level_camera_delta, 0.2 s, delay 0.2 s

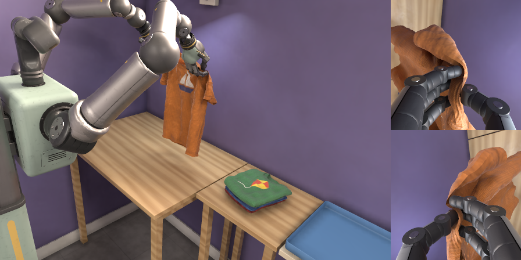R 45 297 1192, 38 76 53, -63 63 -45, 0, tips 0 -4 143, 23 1 144, 0 13 148, -23 0 144. L -100 297 1347, 55 76 35, 48 -63 61, 0, tips 0 4 143, 23 -2 144, 0 -13 148, -23 -2 144. Base. Camera 788, 3 43 90, 100 -6 0

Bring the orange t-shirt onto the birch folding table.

R510508533503500495500t500508496i500500500m500488496r500499500 L509508534504499496500t500491495i500500500m500512496r500500499 B500500500
